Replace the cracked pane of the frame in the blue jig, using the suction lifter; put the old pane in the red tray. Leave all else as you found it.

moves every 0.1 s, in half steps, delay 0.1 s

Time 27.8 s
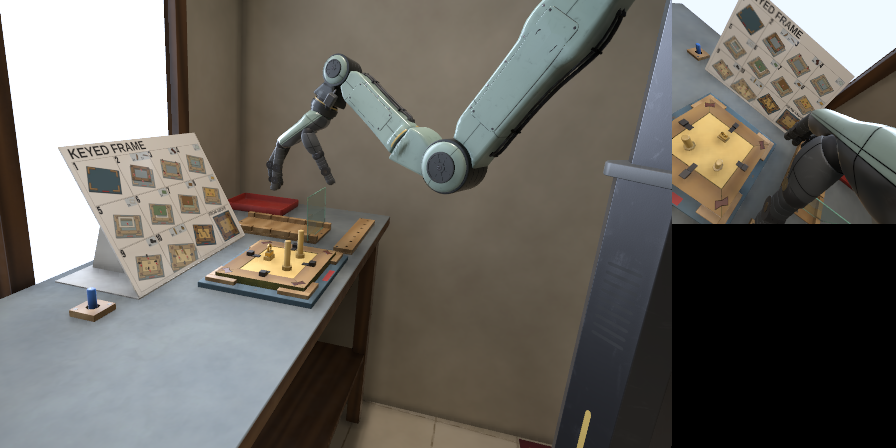C516 R481549512519598495405520524115t519487648i527625649m505626650r484626645e561527461

R536502536500508500500 B500500520
R536502536501508498500 B500500519
R534502536501508498500 B500500518
R533500533500508500500 B500500517
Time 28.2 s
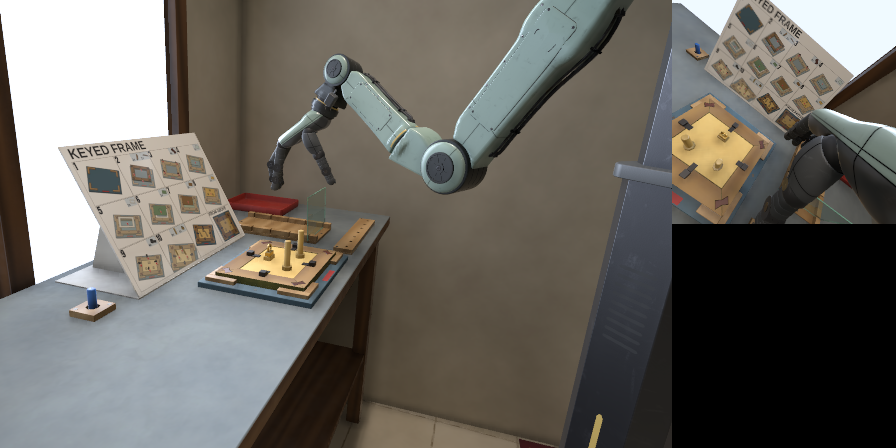C516 R482549513519598495405520525115t519487648i527625649m505626650r484626645e560527462

R531500531500506500500 B500500516
R530502529500506500500 B500500515
R528502528500506500500 B500500513
R527502524500506500500 B500500512
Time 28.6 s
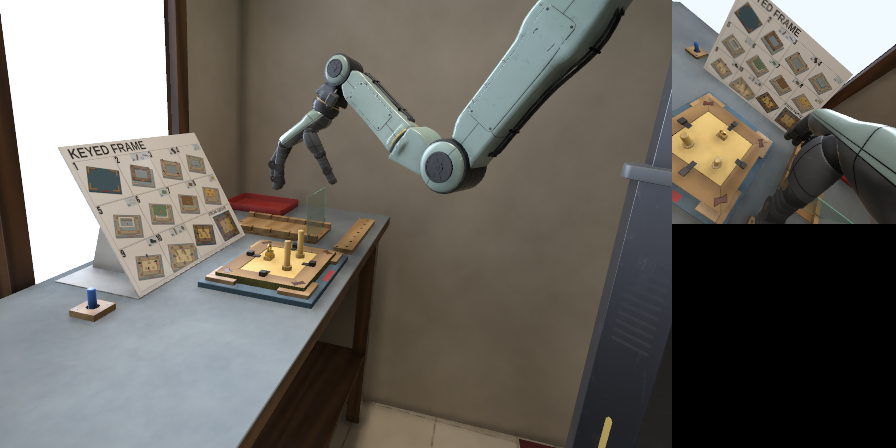C516 R483549514519598495405520525115t519487648i527625649m505626650r484626645e560527462

R523500523500506500500 B501500511
R520500518500506500500 B501500510
R519500515 B500500508
R517502513502504501500 B499500507
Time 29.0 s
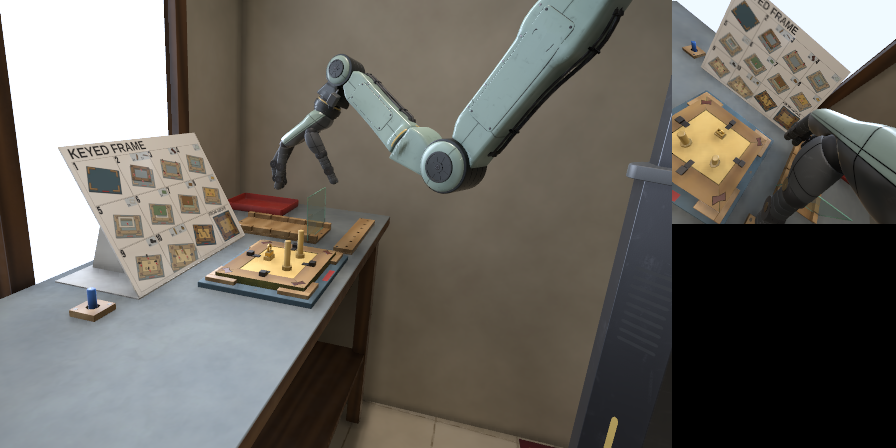C516 R483549515519598494405520526115t519487648i527625649m505626650r484626645e560527462

R516500510502504501500 B500500505
R513498506 B500500504
R507500504501502498500
R506500502
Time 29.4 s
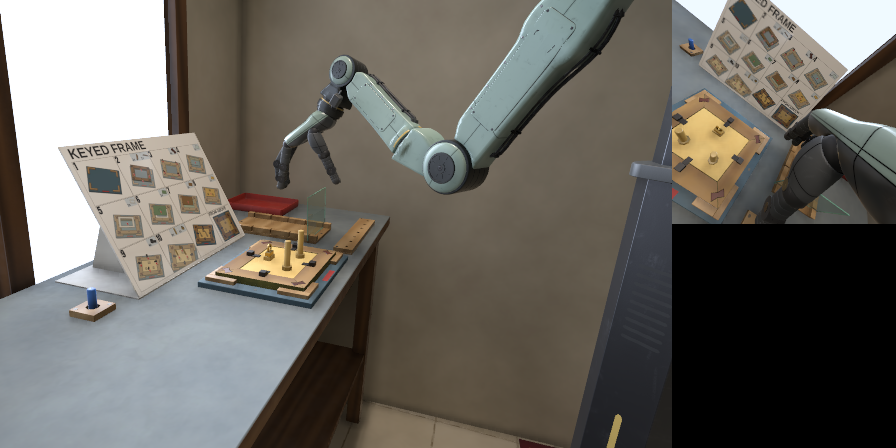C516 R485549516518598495405519526115t519487648i527625649m505626650r484626645e560528461

R504498499500502500500
R505498497
hold
hold
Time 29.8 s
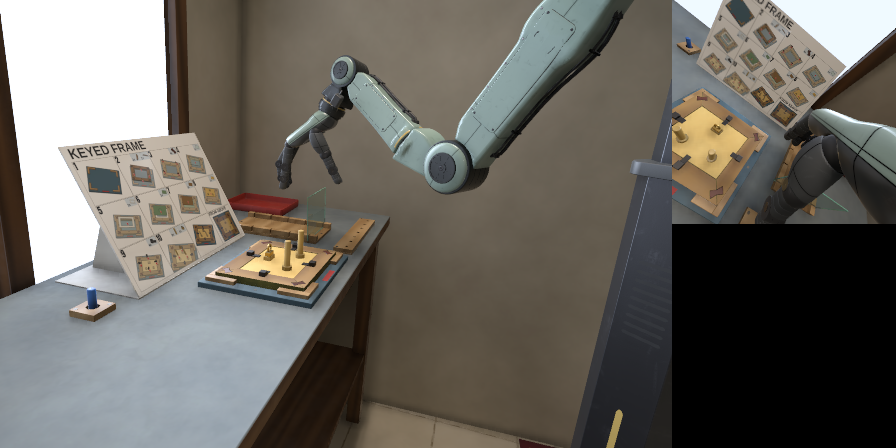C516 R486550518519598494406520528115t519487648i527625649m505626650r484626645e560528461

hold
Rm500498500
Ri497500500m500477498r500488501
Ri495500500m501448482r500451492
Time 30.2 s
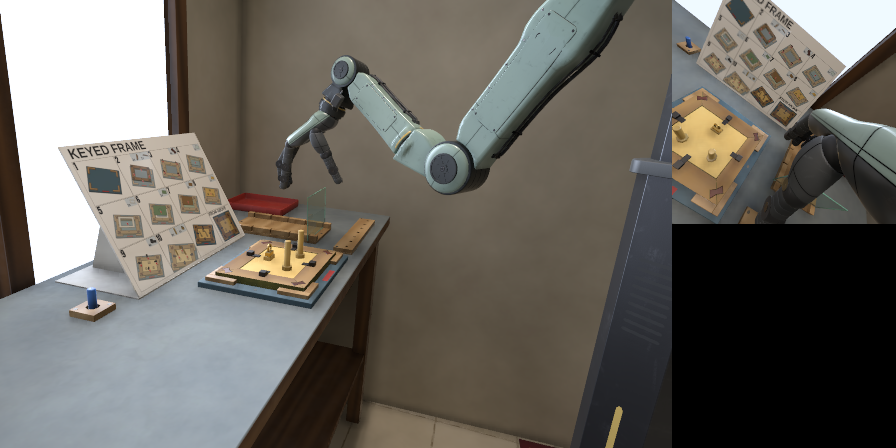C516 R486550518519598494406520528115t519487648i527625649m505625650r484626645e559528460

Ri494500499m502437455r501431465
Ri495500499m502456451r503443438
R506500502m502483467r501475447
Rm501496487
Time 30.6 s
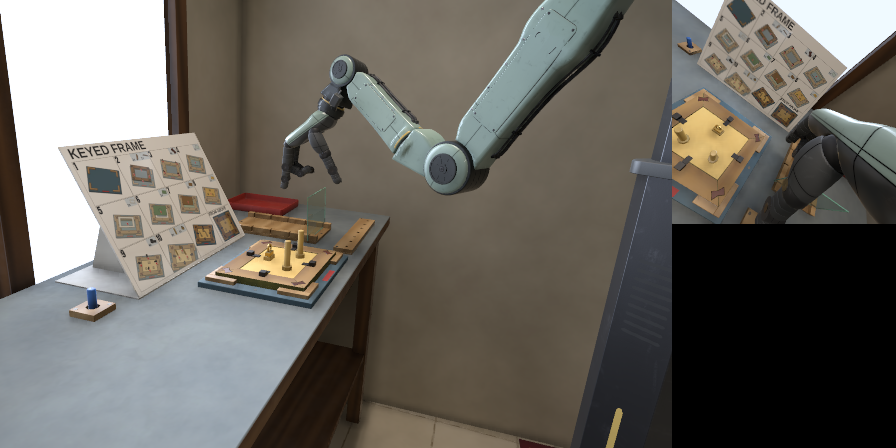C516 R485549517519598494406520528081t520487647i520620650m507554601r485549595e560528460

Rm500499493r501500492
Ri500501500m500500494r501500498
R508502494501510504500t500503501i500498500m500500496
R511506480500524508500t500507501i500494500
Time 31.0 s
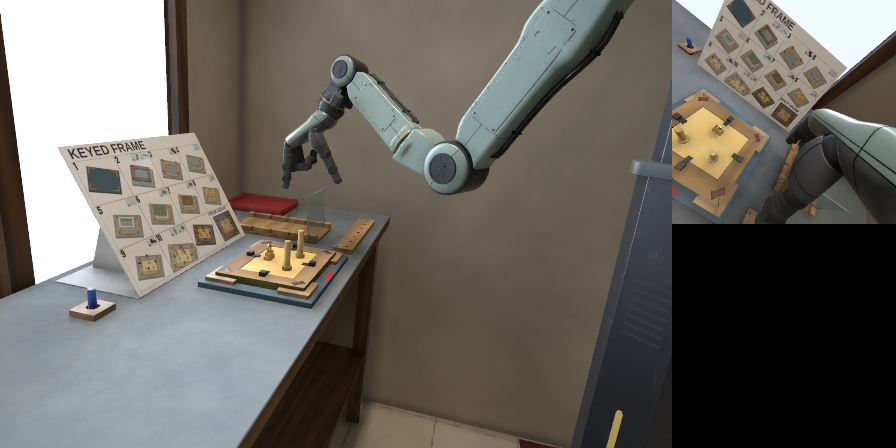C516 R486549517519598494406520529080t520487648i520620650m508553590r487548580e561529459

R514508471501532513500t500510501i500492500
R513508468501536513500t500510500i500491500
R511508468501536513500t500510500i500491500
R511508468501536513500t500510500i500490498
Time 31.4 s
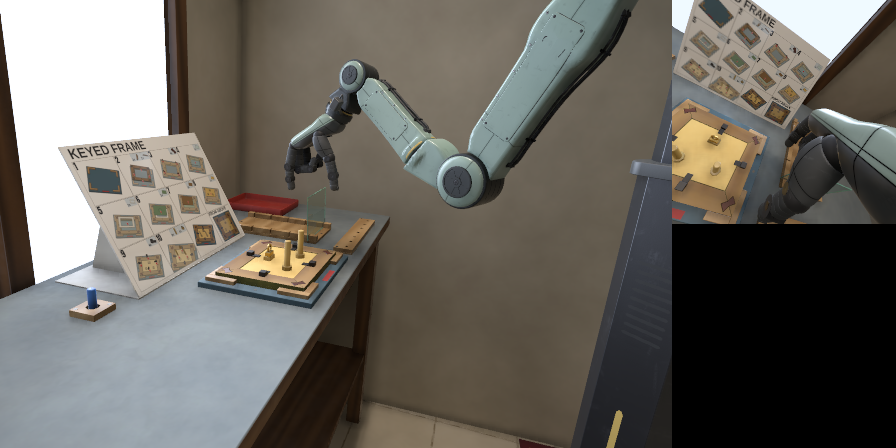C516 R487551511508599491415512551062t520499649i520609650m508553590r487548580e568535450

R511508468501536513500t500510500i500490492
R511508466501534511500t500510495i501490486
R513510466501534511500t500510488i502491484
R513510466501534513500t501509484i502492489
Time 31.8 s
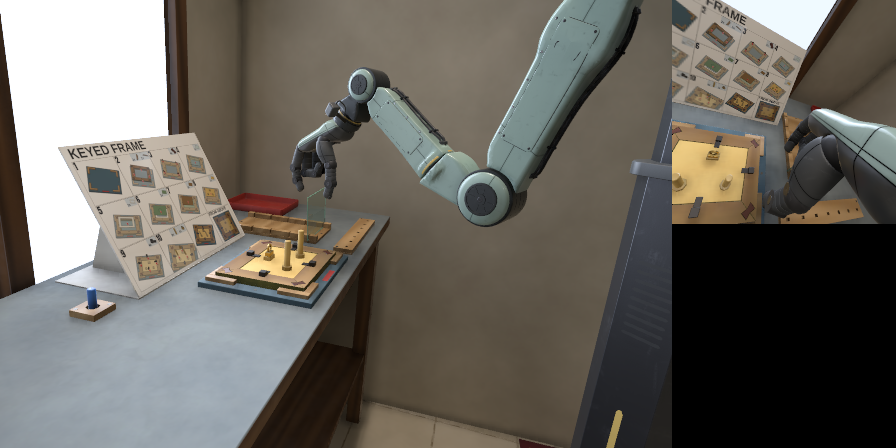C516 R488552505498600491429505570044t520511648i520595641m508553590r487548580e573538442

R511510468501536513500t502507486i502491495
R513510468501536513500t501507492i501490499
R513510468501534513500t501509496i501495500
R514508471501534513500t500510499i500496500
